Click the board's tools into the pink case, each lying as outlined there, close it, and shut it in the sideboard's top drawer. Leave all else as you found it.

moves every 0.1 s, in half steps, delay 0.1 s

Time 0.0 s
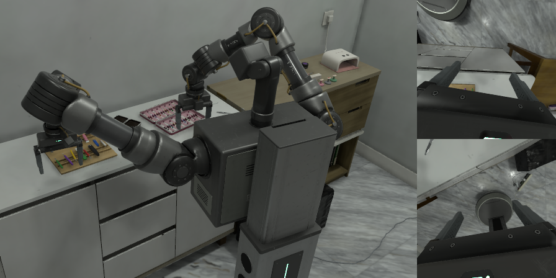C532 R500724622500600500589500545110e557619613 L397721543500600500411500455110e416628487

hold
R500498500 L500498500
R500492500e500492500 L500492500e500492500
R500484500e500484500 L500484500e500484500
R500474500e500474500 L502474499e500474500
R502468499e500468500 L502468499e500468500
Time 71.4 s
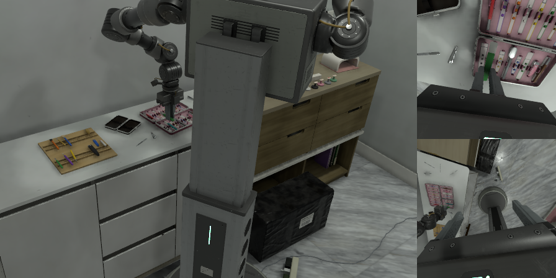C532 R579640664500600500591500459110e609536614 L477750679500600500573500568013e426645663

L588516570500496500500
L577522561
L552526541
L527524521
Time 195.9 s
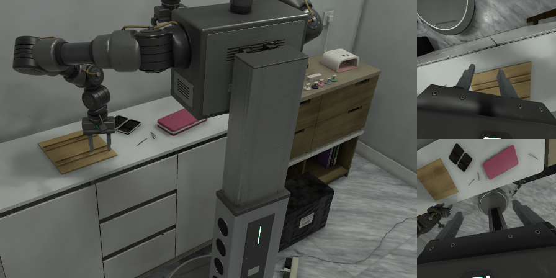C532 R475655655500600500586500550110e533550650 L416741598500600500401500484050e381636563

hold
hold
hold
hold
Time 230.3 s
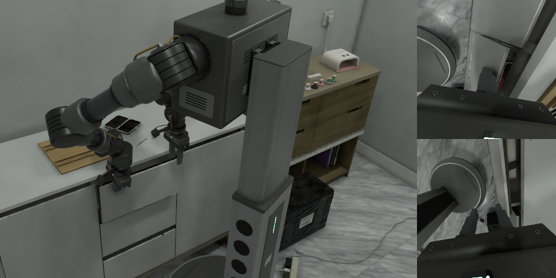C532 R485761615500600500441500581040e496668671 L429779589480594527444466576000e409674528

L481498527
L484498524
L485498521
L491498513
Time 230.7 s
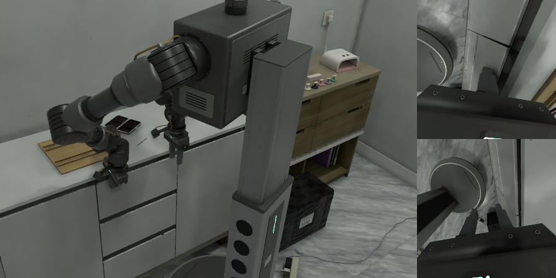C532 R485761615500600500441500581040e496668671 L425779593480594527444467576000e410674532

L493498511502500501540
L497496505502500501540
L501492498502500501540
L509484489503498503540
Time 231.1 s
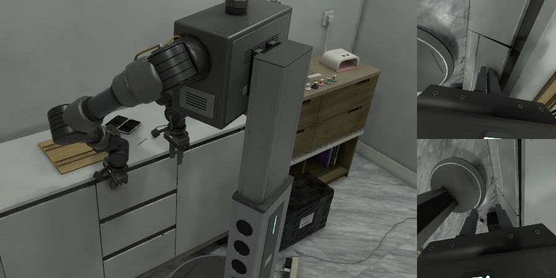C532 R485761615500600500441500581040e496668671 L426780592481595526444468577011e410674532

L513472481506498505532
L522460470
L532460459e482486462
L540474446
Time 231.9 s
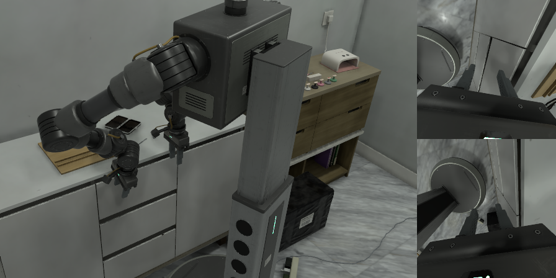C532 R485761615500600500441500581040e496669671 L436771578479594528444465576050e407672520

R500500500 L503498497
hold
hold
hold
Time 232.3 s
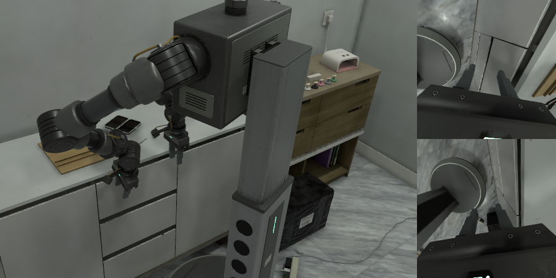C532 R485761615500600500441500581040e496669671 L437771578479594528444466576050e407672519

hold
hold
hold
hold
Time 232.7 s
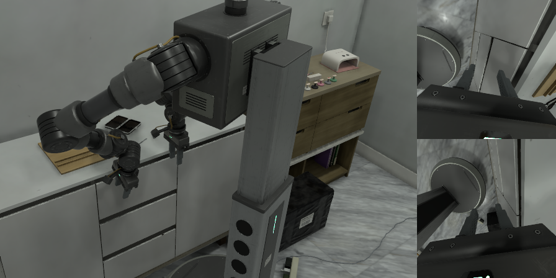C532 R485761615500600500441500581040e496669671 L437771578479594528444466576050e407672519

hold
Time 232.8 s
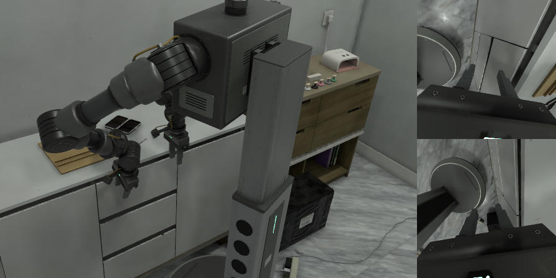C532 R485761615500600500441500581040e496669671 L437771578479594528444466576050e407672519

hold
hold
hold
hold
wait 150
done
